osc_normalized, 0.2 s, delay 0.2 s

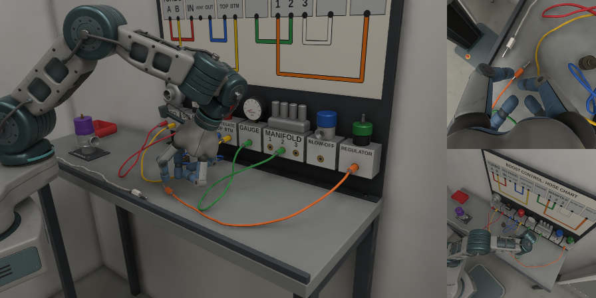R 478 -51 49, -26 44 -86, 95 -4 -31, 34, tips 0 -33 158, 1 0 152, 0 20 124, -21 0 124. Base. Camera 61 -771 431, 57 74 -36, 78 -63 -5

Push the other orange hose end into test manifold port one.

[-0.009, 0.038, -0.089, -0.003, 0.006, -0.079, 0.58, 0.000, 0.000, 0.000, 0.000, 0.000, 0.000, 0.000, 0.000, 0.000, 0.000, 0.000, 0.000, 0.000, 0.000, 0.000]
